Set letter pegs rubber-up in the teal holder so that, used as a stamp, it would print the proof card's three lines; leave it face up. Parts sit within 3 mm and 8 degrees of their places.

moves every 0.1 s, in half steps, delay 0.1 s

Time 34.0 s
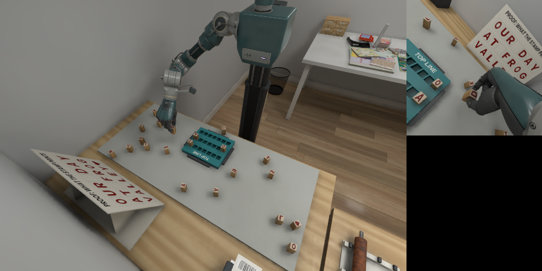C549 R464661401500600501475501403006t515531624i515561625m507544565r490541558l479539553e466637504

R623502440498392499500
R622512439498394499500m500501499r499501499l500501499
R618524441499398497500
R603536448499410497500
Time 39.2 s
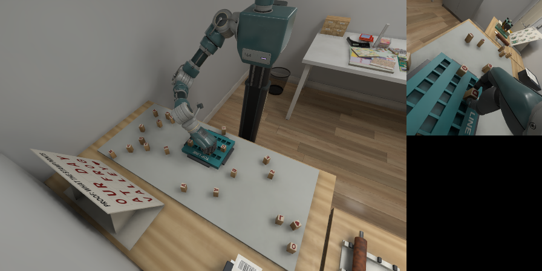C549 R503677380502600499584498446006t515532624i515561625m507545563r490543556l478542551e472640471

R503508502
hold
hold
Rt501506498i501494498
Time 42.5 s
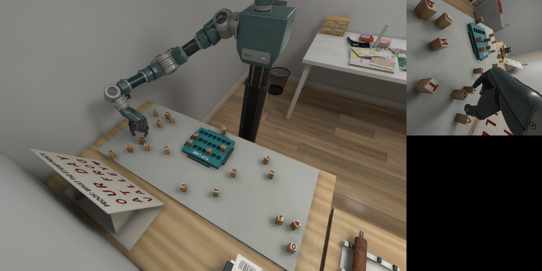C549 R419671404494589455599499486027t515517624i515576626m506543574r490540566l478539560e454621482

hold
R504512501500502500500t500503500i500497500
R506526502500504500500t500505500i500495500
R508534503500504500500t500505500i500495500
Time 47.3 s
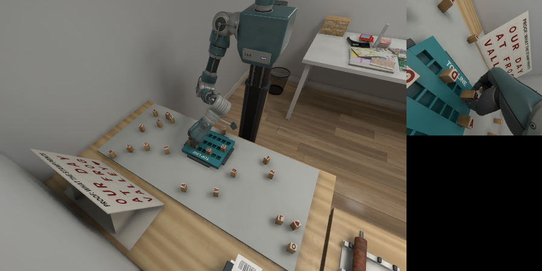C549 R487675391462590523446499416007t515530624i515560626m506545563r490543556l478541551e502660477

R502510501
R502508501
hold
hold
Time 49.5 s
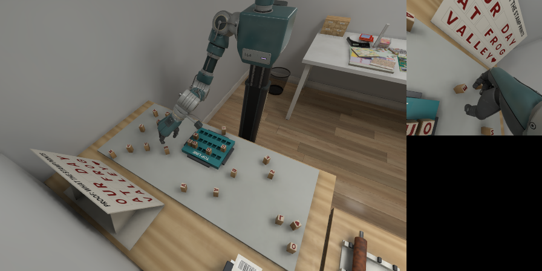C549 R453667391485596522416500446027t515517624i515576626m506543574r490541565l478540559e494654469

R345498506477556492500e454458465
R350500507474556495500e453454462
R370508506478550497500
R394516505481540500500
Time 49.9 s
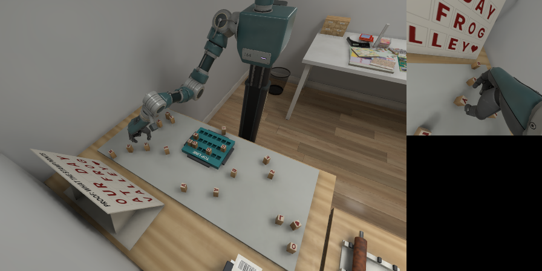C549 R422667392499600509402501483027t515517624i515576626m506543574r490541566l479539560e485646461

R433516504489526502500
R466512501493514503500
R490506501
hold
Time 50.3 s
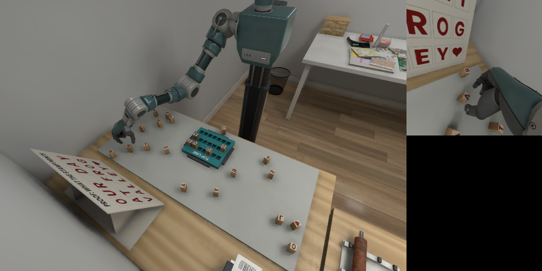C549 R406671392501600500400501503027t515517624i515576626m506543574r490541566l479539560e480641457

hold
hold
R504512501t500505500i500493500
R504526501500502500500
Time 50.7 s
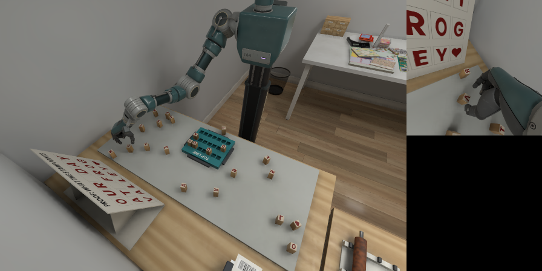C549 R405671392501600500400501504027t515517624i515576626m506543574r490541566l479539560e480641457

R506536502500504500500t500505500i500493500
R504532501t500505500i500492500
R504524501t500504500i500493500
R503514499t500505500i500492500
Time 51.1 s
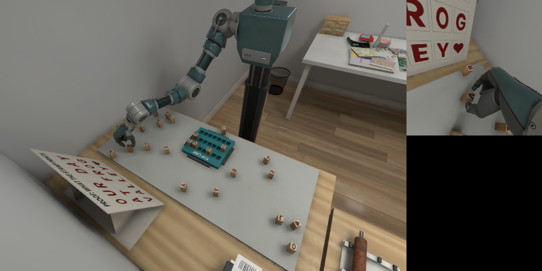C549 R406677392501600500400501506017t515523625i515568626m506543574r490541566l479539560e482642457

Rt500505500i501492500
Rt500505500i501492500
Rt500502500i501495499
Rt501505499i501493498r500500499l500500499
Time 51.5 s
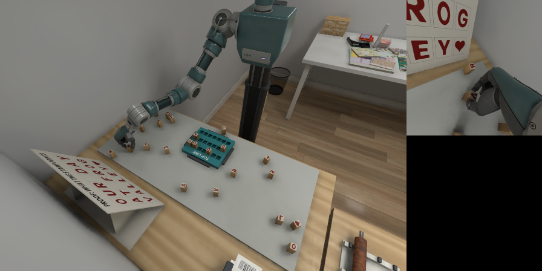C549 R406679392500600500400500505009t515528625i516560627m506543574r490541566l479539560e482642457

Rt501510497i502490496m500500497r500500497l500500498
R503496502t501514496i502487495l501500497
R509484504500494500500m500500497r500500497
R520466506500486500500m500500497r500500497l501501497
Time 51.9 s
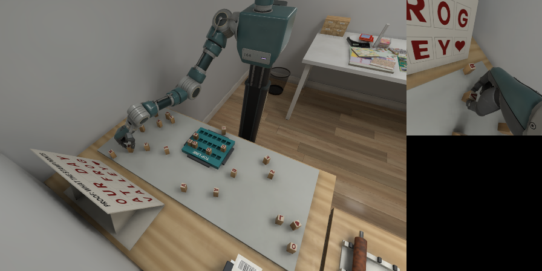C549 R406679392501600500400501505008t515528624i516558626m506543572r490540564l479539558e482642457

R543446511501466503500t502512497i502488496m500500497r500500497
R570432517501444503500m500500497r500500497l500500498
R600430527500420500500m500500497r500500497l500500498
R620438533501402498500e496530600
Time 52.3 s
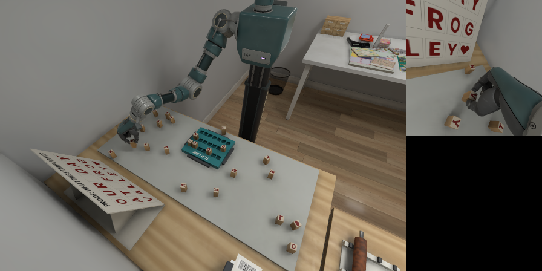C549 R414670394499600500402499483007t515528624i516558626m507544569r490540561l479540555e483647465

R627460536500394500500t501512497m500500497r500501497l500501498
R630480535500392500500
R631492533501390498500m500500497l500501498
R631496533501390498500m500501498r499501499
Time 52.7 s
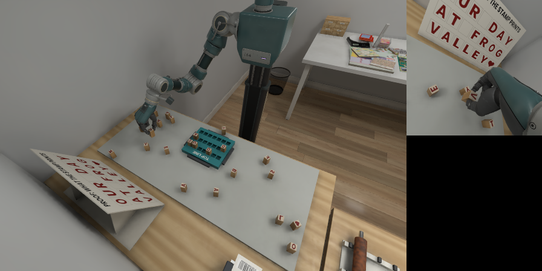C549 R438661401499600500437499422008t515528624i516558626m507544565r491541558l479540552e484652486

R630500535501392498500
R630500535501392498500e487488546
R630500535501390498500m500501499r500501499l500501500e485488526
R627504533501392496500e486488510
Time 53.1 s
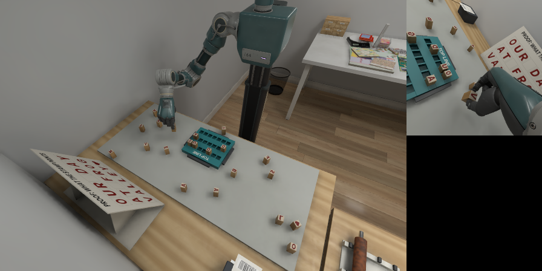C549 R464661408498600500509500400008t515528624i516558626m507545563r490542557l479541551e481651500

R618516532501400496500e490492501
R606528529501412498500
R580540521501434498500
R549544513501458498500
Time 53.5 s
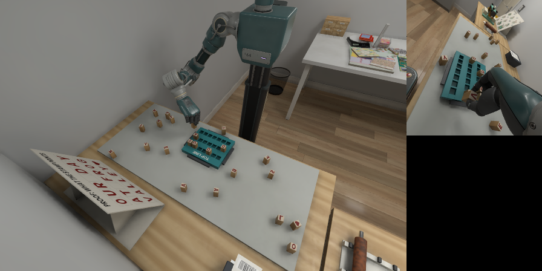C549 R488664414499600500572501430008t515528624i516558626m507546563r490542556l478542551e479649501

R524540506501480498500
R511528502
R504516501
R502506501
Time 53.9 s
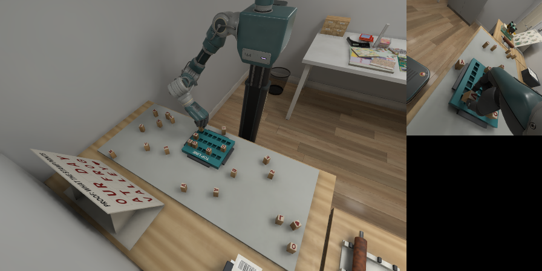C549 R495671415500600500584500446008t515528624i516558626m507546563r490542556l478542551e481650501

hold
hold
R503500499502502501500
R503504495505502503500
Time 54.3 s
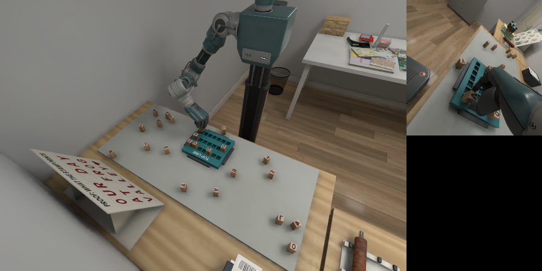C549 R495672416500600500584500445008t515528624i516558626m507546563r490542556l478542551e481650501

R503508495507502504500
R502510497
R502510501
R503510502
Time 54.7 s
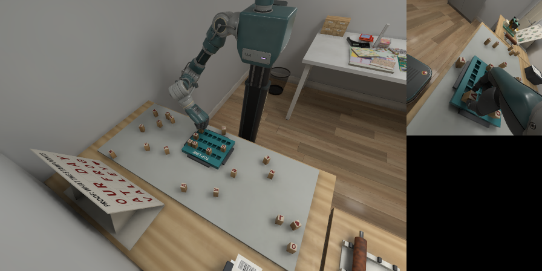C549 R495674415498600504583504444008t515528624i516558626m507546563r490542556l478542551e481650500

R503510502
R503512499
R503510499
R503510499
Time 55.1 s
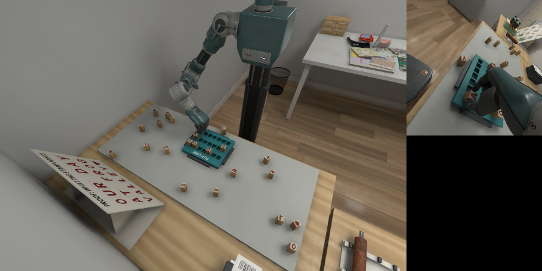C549 R495676415498600504583504444008t515528624i516558626m507546563r490542556l478542551e481651500

hold
hold
hold
hold
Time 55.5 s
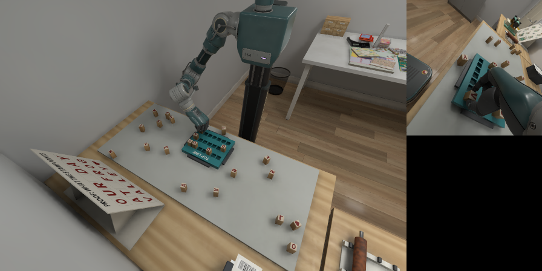C549 R495677415498600504583504444008t515528624i516558626m507546563r490542556l478542551e482651501

hold
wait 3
R503498499t501509498i501492498
Rt500502499i500498499
Rt500499500i500501500
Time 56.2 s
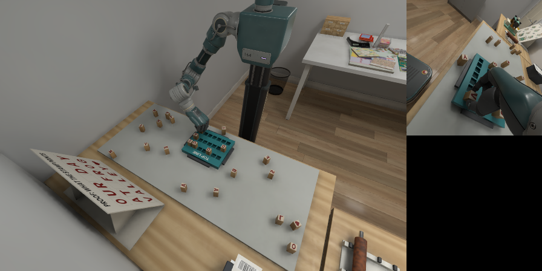C549 R495677415498600504583504444009t515528624i516558626m507546563r490542556l478542551e482651501

Rt500499500
R503498502t500498500i500502500
R503496502t500498500i500502500
R502490501t500494500i499508500m500500502r500499502l500499501
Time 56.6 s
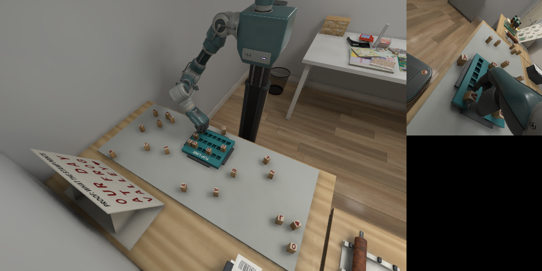C549 R495677415498600504583504444012t515526625i516560626m507546563r490542556l478542551e482651501

R502480501t500490500i499514500m500499503r500499504l501498503
R498466503t500490500i499514499m500498507l501498506
R490456508500502500500t500495500m500499504r500499506l500500504
R467460521500504500500t501500500m500499507l500499502
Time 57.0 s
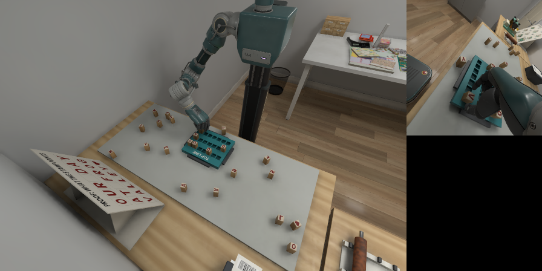C549 R495673415498600503583504444026t515517625i515573626m507544566r490541560l479540554e480650500

R442468538500506500500t500502500r500499505l500500502
R413484556498510499500m499500505r500500502e479472558
R394494567498512499500r500500502e483470570
R382500574498514499500m500500501l500500502e486466569
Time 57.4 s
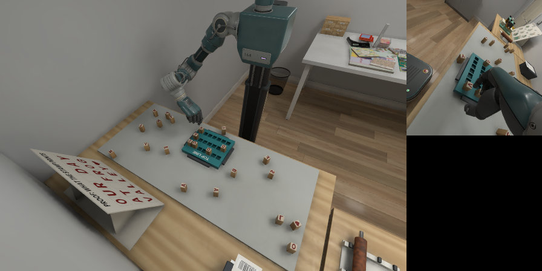C549 R483667422498600503580503441028t515517625i515576625m506543573r490540565l478540558e476645507

R379500576500514500500e486464562
R377500575500514500500
R377500575499514502500
R380502574499514502500
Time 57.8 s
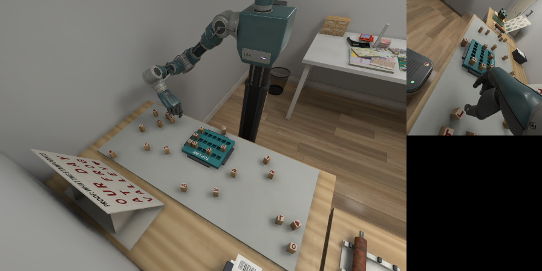C549 R458667438500600502574501433027t515517625i515577625m506543574r490540566l478540559e473638520

R385504573499514502500
R402510562500512500500
R422518549500508500500
R451518530499506502500
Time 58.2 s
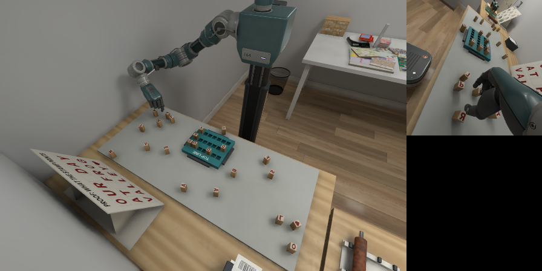C549 R434668453501600500567500426027t515517625i515577625m506543574r490540566l478540559e470632525

R477514516
R494508506
R502502501
hold
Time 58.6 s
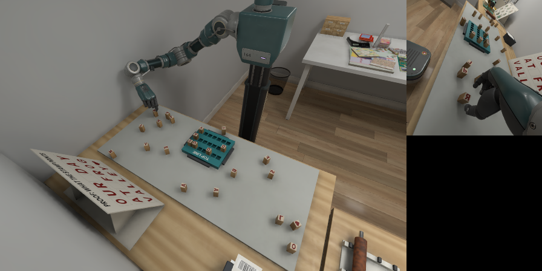C549 R427671457500600500565499424027t515517625i515577625m506543574r490540566l478540559e469631525

hold
R504510501t500503500i500498500
R504522501500502500500t500505500i500495500
R504532501t500505500
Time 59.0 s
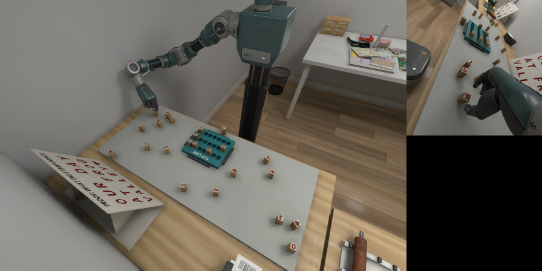C549 R427672457500600500565500424027t515518625i515576625m506543574r490540566l478540559e469631525

R503532502500502500500t500505500i500496500
R502522501t500505500i500496500
R503512499t500505500i500496500
Rt500505500i500496500
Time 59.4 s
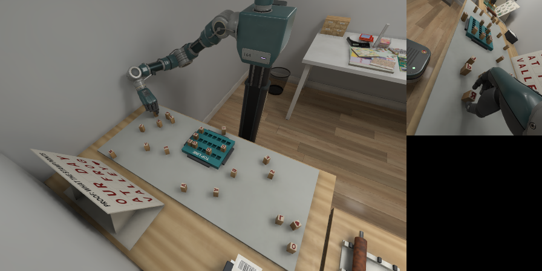C549 R427678457500600500564500423018t515524625i515571625m507543574r490540566l478540559e470633525

R504500501t500505500i500496500
Rt500505500i500496500
Rt500505500i500496500
Rt500505500i500496500
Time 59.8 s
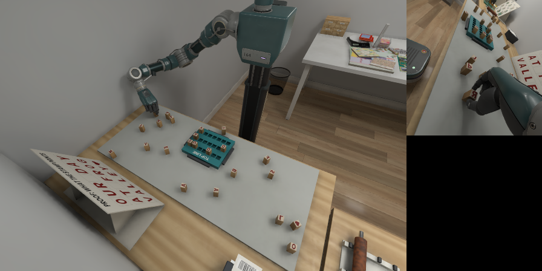C549 R427679457500600500564500423010t515530625i515566625m507543574r490540566l478540559e471633525

R503496499t500505500i500495500
R508484495500502500500t500503499i500497499
R515470488500508500500t500507497i501493498m500500498r500500498l501500498
R535448468500518500500t501512495i502489496m500500497r500500497
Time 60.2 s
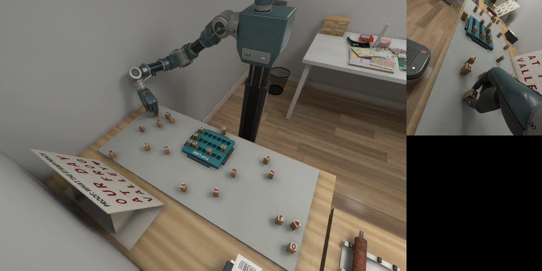C549 R427678456500600500564500423006t515532625i515564626m507543574r490540566l478540559e471633525

R555434445500530500500t501512496m500500497l501501497
R579432420500542500500i502489497m500500497r500500497e522526495
R594438404500550500500m500500497r500500497l501500498e525536483
R604458396500556500500m500500497r500500497l500500498e529542471
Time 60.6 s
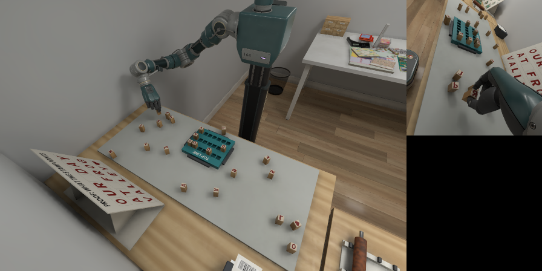C549 R437666446500600500547500412005t515533624i516563625m507544571r490540563l479540556e473636526

R605478394498558499500e530546458
R605492394498558499500m500500497r500500497l500500498e534552441
R603496393498558499500e537554421
R603498393498558499500m500500497r500501497l500501498e545556403
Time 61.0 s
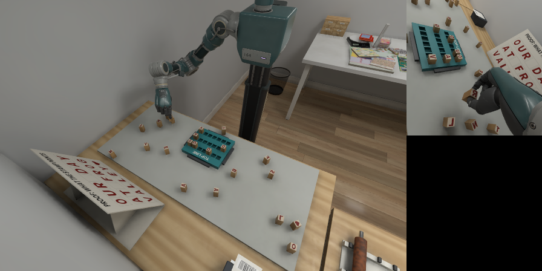C549 R458661424500600501509501400005t515533624i516563625m507544568r490540560l479540554e479645517

R603500393498558499500e556554386
R600498395500556500500m500501497l500501498e564548377
R593498401499554502500r499501499
R577498419499546502500
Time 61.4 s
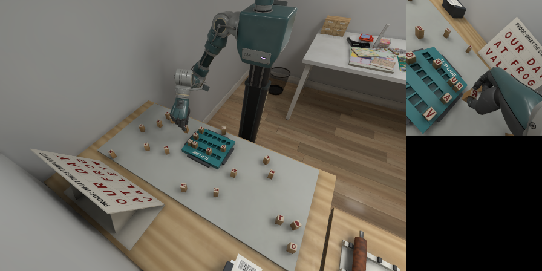C549 R479661402501600501469501405005t515533624i516563625m507544564r490541557l478541552e490656493

R560504441499534502500
R534516467499520502500t502511497r500502499
R516530487
R505542496500502500500
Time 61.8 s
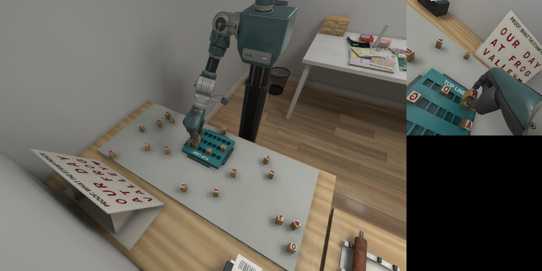C549 R491662388500600500446500416006t515533624i516563625m507545563r490542556l478542551e501659478

R503546499
R502540501
R503528502
R503514502
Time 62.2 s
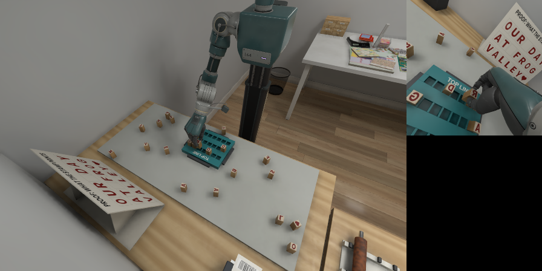C549 R491670388500600500445500417006t516533624i516563625m507545563r490543556l478542551e503661481

hold
hold
R502500501499500502500
R505502503493500507500
R507504507488500511500
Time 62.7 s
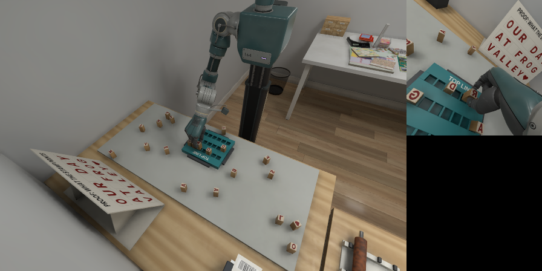C549 R491672388500600500445500417006t516533624i516563625m507545563r490543556l478542551e504661483

R507508507490498508500
R505510503
R503510499
R503510499
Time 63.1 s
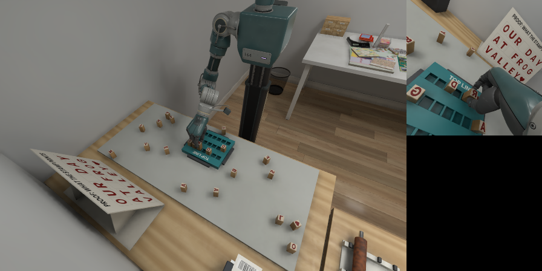C549 R492674389495600494446492416006t516533624i516563625m507545563r490543556l478542551e505662488

R502510501
R502510501
R502510501
R502508501
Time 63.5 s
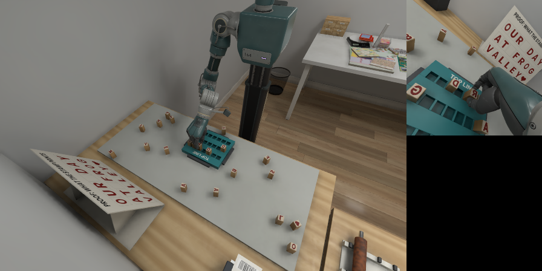C549 R492676388495600494446492416006t516533624i516563625m507545563r490543556l478542551e505662489

R503506502
hold
R503500499
R503500499
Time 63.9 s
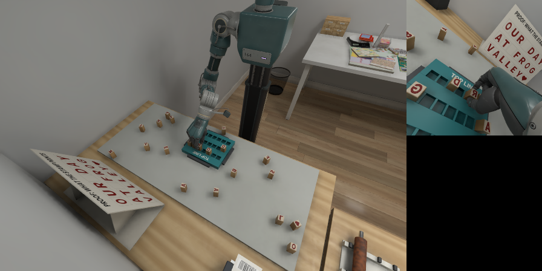C549 R492677389495600494446492416005t516533624i516563625m507545563r490543556l478542551e505662489

Rt501508498i501492498
Rt500503499i500497499
R503498499t500499500i500501500
Rt500499500i500501500
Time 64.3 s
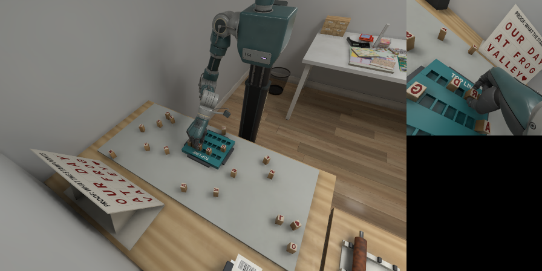C549 R492677388495600494446492416007t516533624i515564625m507545563r490543556l478542551e505662489

Rt500498500i500502500
R502498501t500498500i500502500
R502496501t500493500i500506500m500500502r500499501l500499501
R502488501t500488500i500511500m500499506r500499502l501498503
